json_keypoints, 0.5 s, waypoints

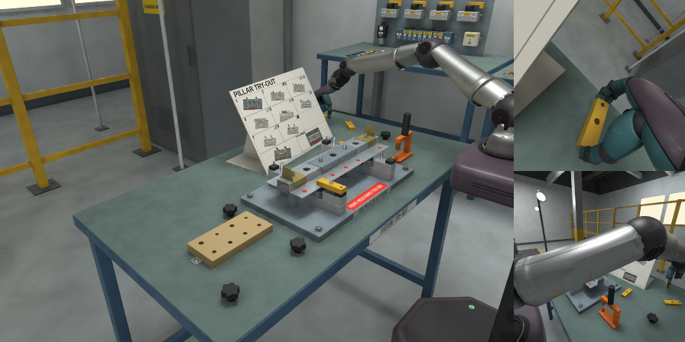R 809 -133 31, 0 0 -100, 97 24 0, 75, tips 15 3 125, 24 93 126, 7 93 125, -10 43 56, -22 42 51. Base. Camera -187 1208 591, 65 -62 -45, -70 -71 -4
{"arm": {"points": [808.6, -133.0, 150.6, 762.7, -144.5, 30.6, 854.6, -122.2, 30.6], "thumb": [14.9, 3.3, 124.5], "index": [23.7, 92.8, 125.7], "middle": [6.5, 92.9, 125.2], "ring": [-10.4, 42.6, 56.0], "little": [-22.1, 42.0, 50.9]}, "base": [0.0, 0.0, 0.000]}

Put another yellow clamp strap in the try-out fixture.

{"arm": {"points": [741.5, -110.5, 225.1, 703.0, -118.2, 104.9, 780.8, -101.3, 105.3], "thumb": [16.0, 26.2, 123.7], "index": [23.0, 81.2, 126.5], "middle": [6.4, 82.2, 124.6], "ring": [-10.2, 42.4, 56.2], "little": [-21.5, 41.6, 51.1]}, "base": [0.0, 0.2, 0.000]}
